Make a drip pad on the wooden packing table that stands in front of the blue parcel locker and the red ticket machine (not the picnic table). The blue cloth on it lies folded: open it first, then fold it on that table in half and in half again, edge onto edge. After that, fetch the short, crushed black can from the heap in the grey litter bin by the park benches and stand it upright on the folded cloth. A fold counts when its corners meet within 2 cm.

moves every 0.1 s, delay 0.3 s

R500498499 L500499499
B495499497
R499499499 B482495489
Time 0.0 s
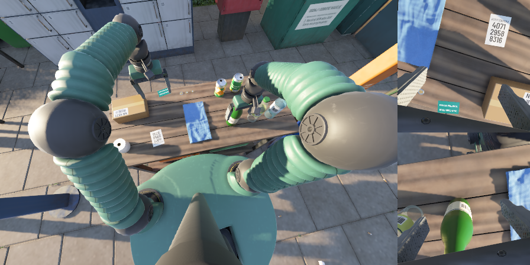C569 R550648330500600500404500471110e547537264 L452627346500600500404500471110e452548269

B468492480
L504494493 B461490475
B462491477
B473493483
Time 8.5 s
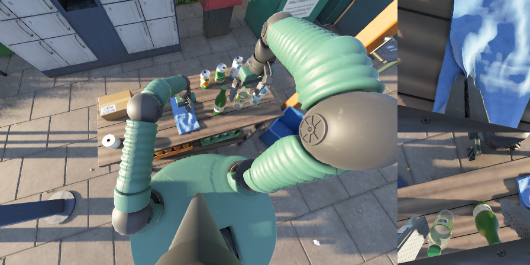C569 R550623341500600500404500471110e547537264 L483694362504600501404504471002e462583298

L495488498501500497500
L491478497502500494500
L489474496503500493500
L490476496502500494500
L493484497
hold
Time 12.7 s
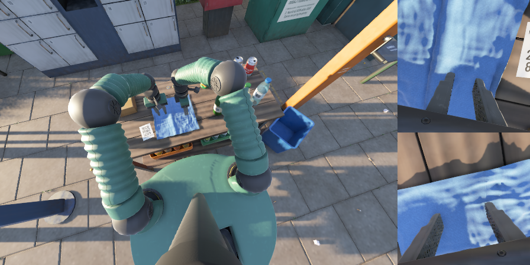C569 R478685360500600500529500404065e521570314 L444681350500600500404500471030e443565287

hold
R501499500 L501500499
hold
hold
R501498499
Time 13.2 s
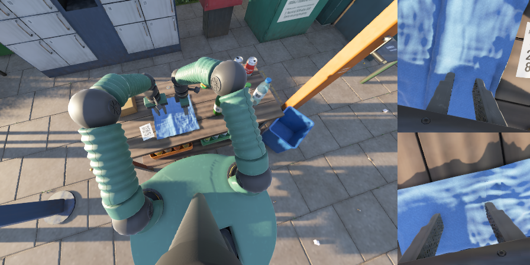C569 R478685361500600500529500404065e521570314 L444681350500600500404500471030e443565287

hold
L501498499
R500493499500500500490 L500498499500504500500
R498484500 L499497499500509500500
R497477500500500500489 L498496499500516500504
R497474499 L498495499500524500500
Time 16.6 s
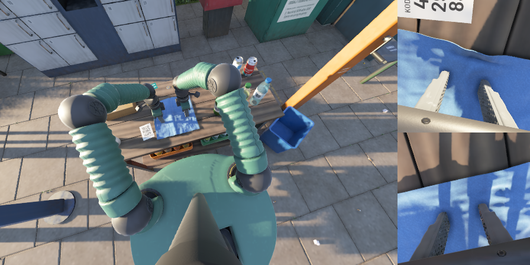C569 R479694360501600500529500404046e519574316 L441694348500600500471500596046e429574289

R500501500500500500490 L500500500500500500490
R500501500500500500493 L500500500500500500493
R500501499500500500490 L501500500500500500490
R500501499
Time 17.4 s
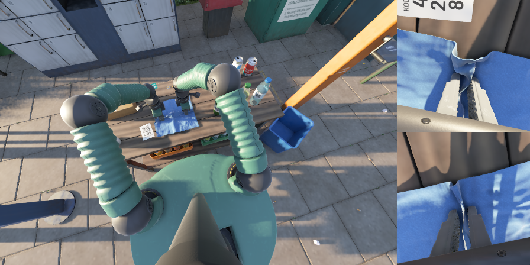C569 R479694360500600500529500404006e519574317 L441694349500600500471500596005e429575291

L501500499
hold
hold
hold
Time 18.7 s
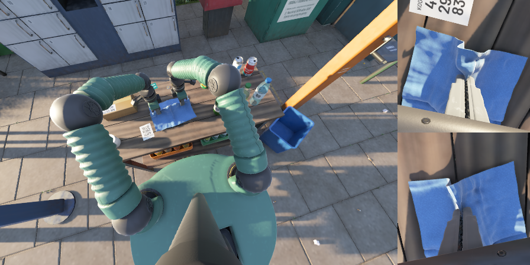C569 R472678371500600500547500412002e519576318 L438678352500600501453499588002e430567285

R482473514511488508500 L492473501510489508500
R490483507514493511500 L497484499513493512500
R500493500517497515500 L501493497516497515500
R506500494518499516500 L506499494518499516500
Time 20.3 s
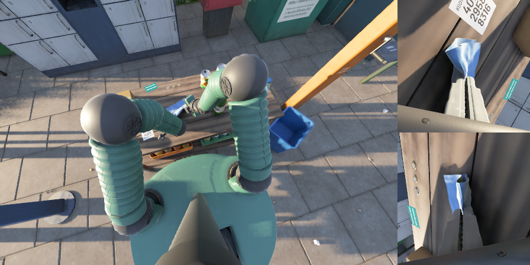C569 R481682360458577547552564443002e523557303 L452681334457576548450436558002e464558280

hold
hold
R500498499501500501500
hold
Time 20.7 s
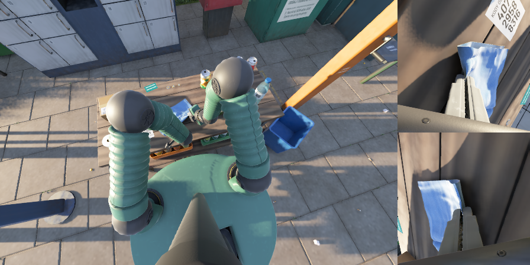C569 R485690355458577547552564443002e520561306 L456690329457577548449436557002e465563284

R500499500
hold
hold
hold
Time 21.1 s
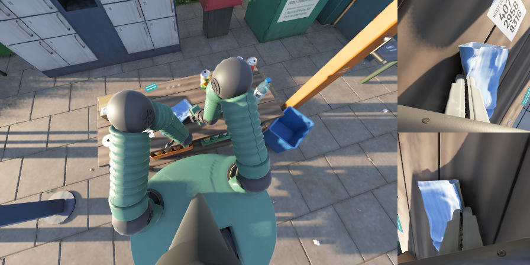C569 R485690355457577548551564443002e521561306 L456690329457577548449436558002e465563284

R498499498
hold
hold
hold
R501497500500500500514 L499498499501500500514
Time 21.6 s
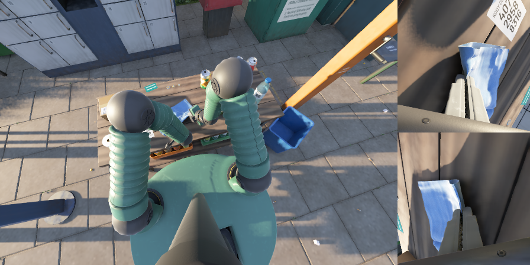C569 R485690355457577548551564443002e520561306 L456690329457577548449436558002e465563284

R502494499499500499524 L500496497500500500524
R506487493494500495500 L505488491495499496500
R510480486488500490500 L510480486488499490500
R508474487484500486500 L509473488484500486500
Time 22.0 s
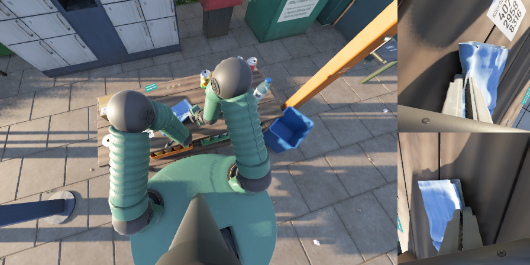C569 R485690355457577548551564443002e520561306 L456690329457577548449436557014e465563284

R505470493482500483516 L505470493482500484500e459473470
R503471498482504484500 L500472502482504484500
R501474499482509487500 L495476510483510485504
R498482494485516492500 L492483518487518488500
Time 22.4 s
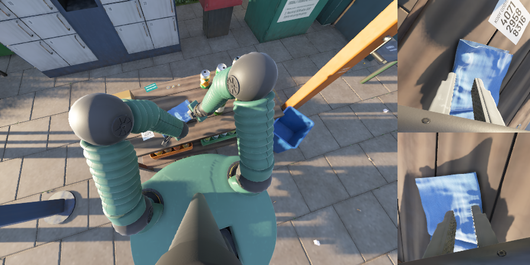C569 R488680351473591530561541432028e532551299 L459680325471591531439458568026e454551273

R496489489490524497505 L490489524493525491507
R494494487494529500500 L489494526496530494500
R493495487495530502503 L491495526497531495503
R491496489495530502500 L494496526497531496500
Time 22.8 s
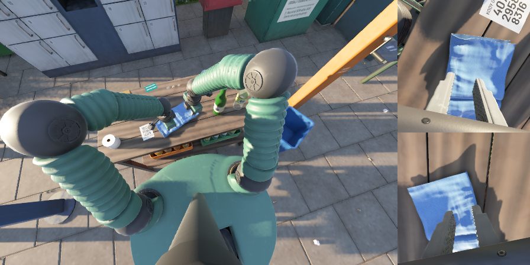C569 R488673349490598515547518414033e534550298 L457673331493598517453482586033e436551269

R490497490495530502503 L496496526497531496500
R487497492496530503500 L498496525497531497500
R485496493497530504503 L500496523497531498505
R484495494497530504500 L502496521496531498500
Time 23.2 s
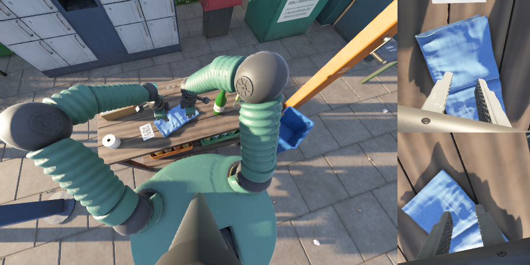C569 R486672345493599512510513401039e531550296 L454672341504599513489488599036e425558273

R484496496497530504503 L504496519495531498503e494536524
R483496498497530505500 L505496517495531499500
R482496500498530505500 L505497516496531500500
R483496501499527504500 L505497513497527500500
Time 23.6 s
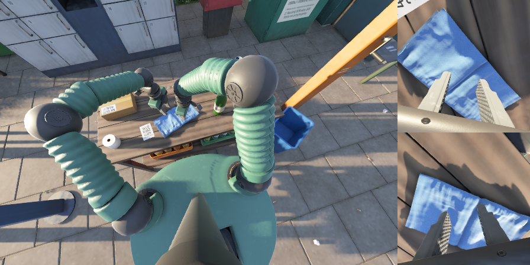C569 R479670342492599510467507406045e526550294 L454670351512599502533494594044e417571281

R487497501499522504500 L505497509497522501500
R491497501500514503500 L503497504498514501500
L502498501
L501498499500501500500
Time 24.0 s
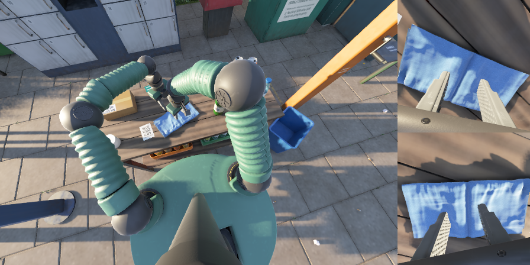C569 R472670342491599511432501427045e521551292 L456669357512599491568499573044e420583291

R501498499500500500500 L500498499
hold
hold
hold
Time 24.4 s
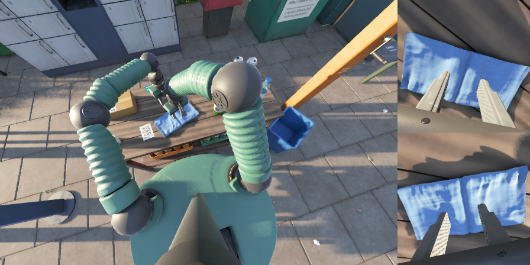C569 R470669343490599512426500433045e519551292 L456669358510599488574500567044e423586294

hold
R501499499 L501498500
R502499499 L502498500
hold
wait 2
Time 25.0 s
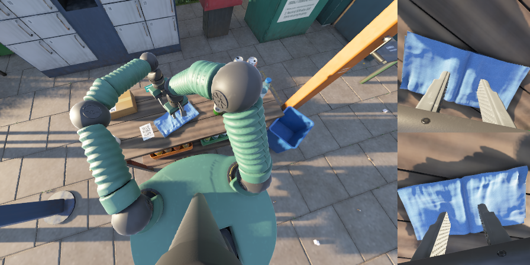C569 R470669343490599511426500433045e519551292 L456669358511599488574500567044e423586294

R500512498500501500500 L501513499501502500500
R500527497500502501500 L502527499501503500500
R501538497500503501500 L503538499500503500500
R502540498501503500500 L503540499500503500500
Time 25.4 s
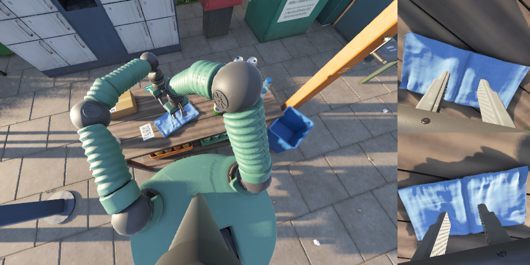C569 R470670343490599512425500433045e519551292 L456669358510599488574500567044e423586294

R502537498501502500500 L502538499
R501531498 L501531499
R501521499 L501520499e500515504
R500511499500501500493 L501511499501500500494e499511503
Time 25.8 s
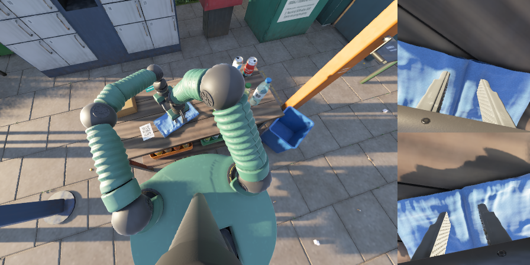C569 R471686342490599512423500436045e514557296 L457686358510599488577500563044e424592296

R500503499
R500501499500500500490 L501501498500500500490
L501501499
R501501500500500500490 L500500500500500500490
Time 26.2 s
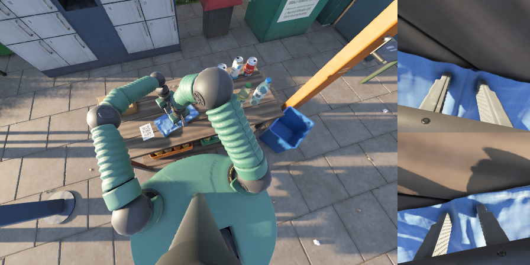C569 R471694342490599512422500437038e510563301 L457694358510599489577499563038e423598298

L501500500500500500490
R500500500500500500491 L501501499500500500493
hold
R500500501500499500495 L501500499500500500494
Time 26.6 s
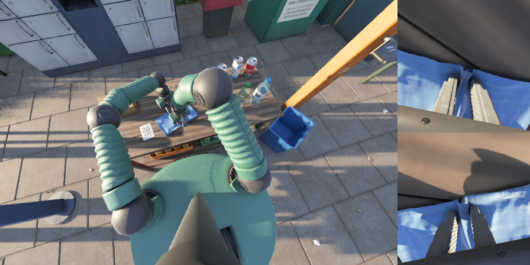C569 R471694342490599512422500437022e510563301 L457694358510599489578500563020e423598298

R500500500
L500500499500500500495
L501500499500500500495
R500500500
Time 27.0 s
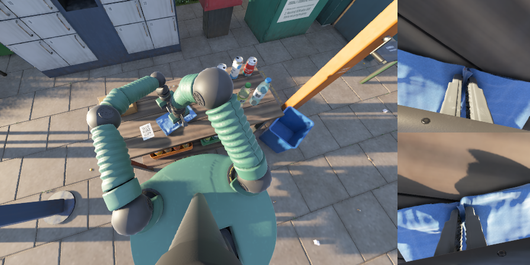C569 R470694342490599512423500437008e510563301 L458694358510599489578500563009e423598298

hold
hold
L501500499499500500490
hold
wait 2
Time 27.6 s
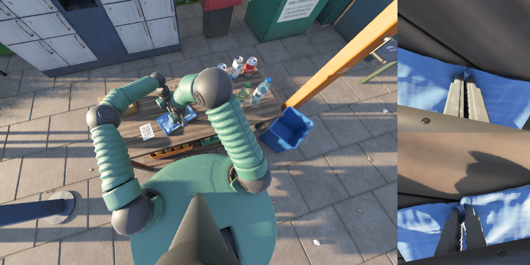C569 R470694342490599512423500437008e510563301 L458694358510599489578500563004e423598298

hold
hold
hold
hold
R500499500
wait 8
R501499500500500500497
hold
hold
R500499499
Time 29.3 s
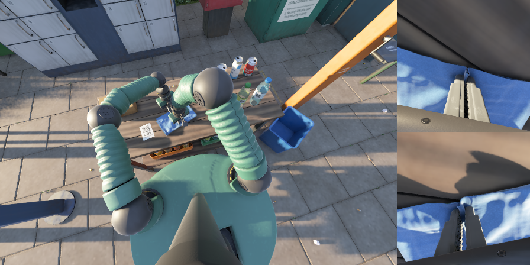C569 R470693342490599512423500437008e510563301 L458693358510599488578500563004e424598298

hold
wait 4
Re508502508
Re513503513
Re515503514
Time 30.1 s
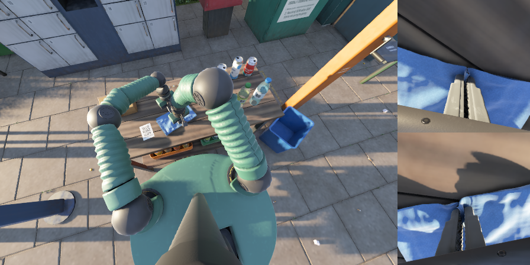C569 R470693342490599512423500437007e510563301 L458693358510599488578500563004e424598298

Re515504514
R501499500e516504514 L501499499
R505490503e517498508 L505490501
R509478506e519491501 L509478504
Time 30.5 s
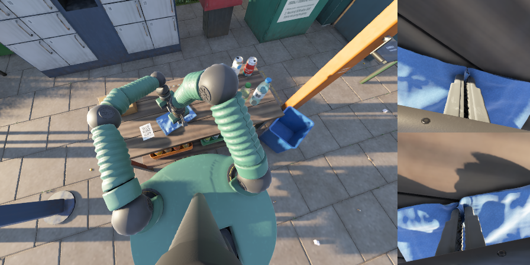C569 R470693342490599512423500437007e514563304 L458693358510599488578500563004e424598298

R512466509500501501500e524484495 L513464507
R515457510e526481491 L515456509
R517453511501500499500e524480487 L516452511501500499500
R517454511502500497500e519482485 L517453511502500497500
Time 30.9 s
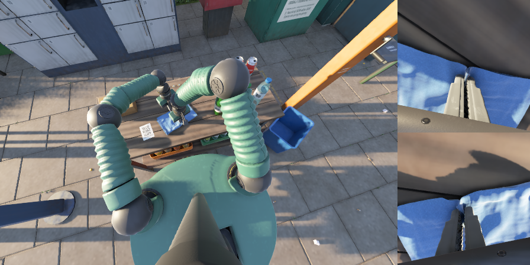C569 R473688344490599512423500437007e524560306 L460688359510599488578500563004e426595298

R515459510505500494500 L515458510504500494500
R512465509507500490500 L512464509507500490500
R504478503511500485500 L505478504512500485500
R497492497514500481500 L497492497515500482500
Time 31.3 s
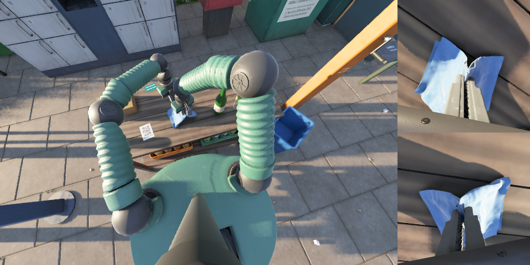C569 R479669349492599515422503437007e531551298 L466669364512599490577496563004e430589298

R486503490515500481500 L486503489515500481500
R478509484514500483500 L479508483513500482500
R473515479511500486500e459524503 L473515478510500485500
R471520476509500490500e465530513 L471520475508500489500
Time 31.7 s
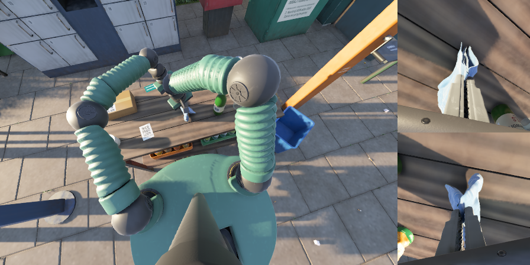C569 R481662350510596528425525439007e524550293 L468662366529596504575475561003e418584291

R471526475506500494500e470534519 L471525475505500493500
R471530476503500497500e474536520 L472529476
R474533478e476538518 L474533477501501499500
R477535480500499500500e479540517 L477536479
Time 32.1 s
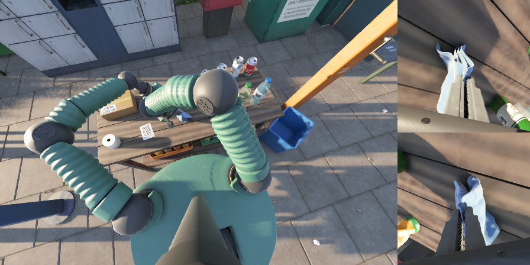C569 R470669342529585544433551446007e506562296 L457669357549585520566449554003e394589272

R481533483e483539516 L481533483500500500500
R484528486e486532510 L485527486
R491516492e491519504 L491515491
R498505496
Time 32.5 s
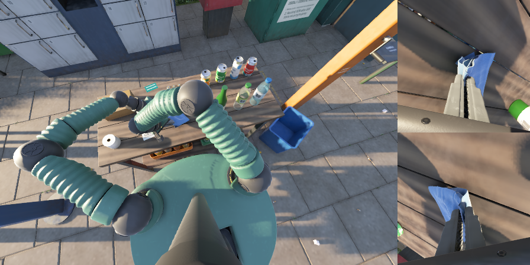C569 R460682333531584545434553447007e499574301 L447682349551584521566447553003e388595266

L501499499
hold
hold
hold
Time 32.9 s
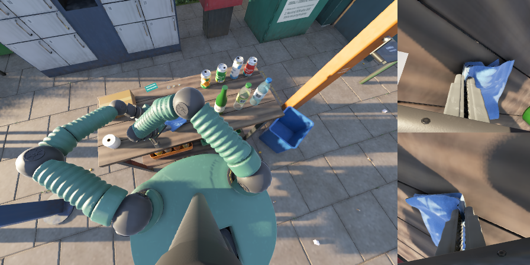C569 R455690330531584545434553447007e495583304 L443690345551584521566447553003e386599263

R501490499 L501489501
R502480500499500501500 L502479502499500501500
R505471501498500503500 L504471502498500503500
R508467503497500504500 L507467503497500504500e509481506
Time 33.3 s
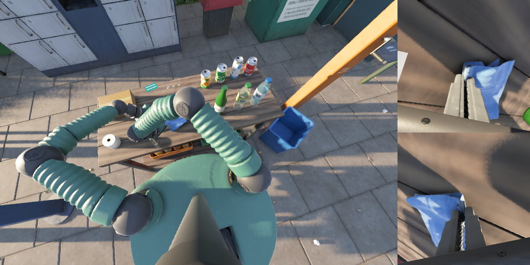C569 R455689330530584545434553447007e495582304 L443689345551584521566447553003e386599263

R510466506496500504500 L511466506496500505500
R512469508495500505500 L513469508496500505500
R512475508496500505500 L512475508496500505500
R510481506497501504500e520488504 L510481506497500504500
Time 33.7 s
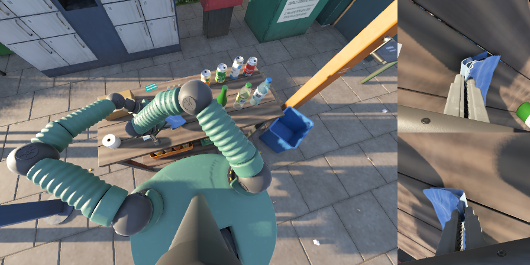C569 R457680331527586543433549445007e501574304 L444679346548586519567451555003e388592264

R505489503 L506489503498500502500
L502495501
hold
R501499499
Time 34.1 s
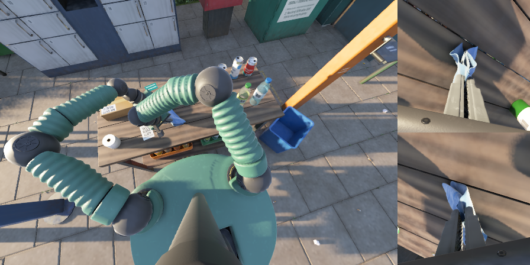C569 R460669334521590538429541442007e511565304 L448669349541590514571459558003e394585269

hold
hold
R506489503499499502500 L506489502499500502500
R511479507497499503500 L511479506498500503500
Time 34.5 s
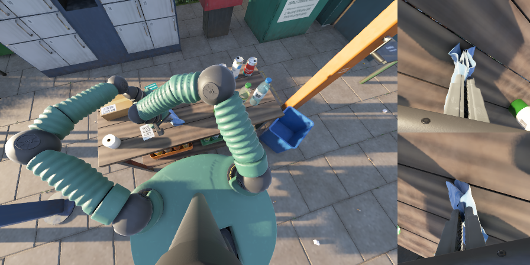C569 R461669334522590538429541443007e512565305 L448668350541590513571459558003e395584270

R519475513497500504500 L519475512497500504500
R526479518497500504500 L526479517497500504500
R532487524 L532487523
R535495526e526494504 L535495527
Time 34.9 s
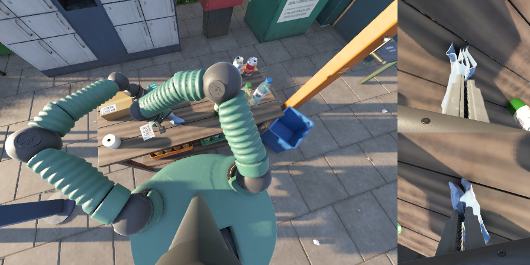C569 R463665336519591536429538441007e517562304 L450665351539591512571461559003e398582272

R535498528 L536499528
R534500527 L534500526
R527506519502500497500 L526505520503500498500
R515513510505500494500 L515513511505500495500
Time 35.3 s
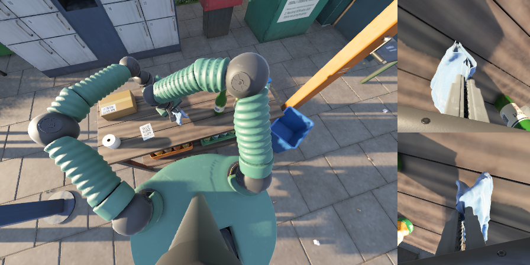C569 R474659345516593534428534440007e528556304 L461659360536593509573466560003e408581283

R497519497506500492500 L497520497507500492500
R482522485507500492500 L481523485507500491500
R471521477506500493500 L471521477506500492500e457513472
R468518473505500495500 L468518473504500495500e461513471
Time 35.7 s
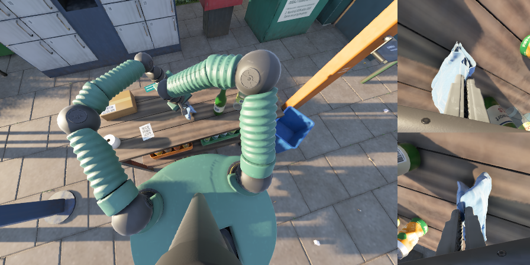C569 R484664354521591537429540442007e528558306 L472663369540591512571461558003e411588288

R469517473503500497500 L469517473503500497500e467512472
R470518474502500498500 L470518474502500498500e472511473
R471520475501500499500 L470519475501500498500e476511475
R471520475501500499500 L470520475e479512476
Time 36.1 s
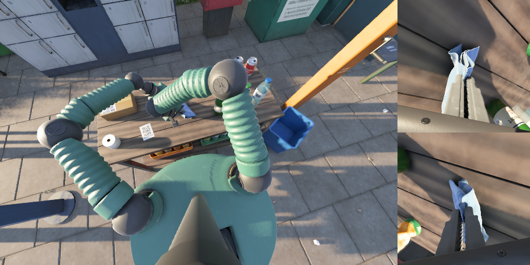C569 R474673345529585544433550445007e514566307 L461672360548585520567450554003e397592276

R471521475 L471522475500500499500
R472521475e473528495 L472522476
R476518479e479527499 L476518479
R482514484e486524501 L482514484
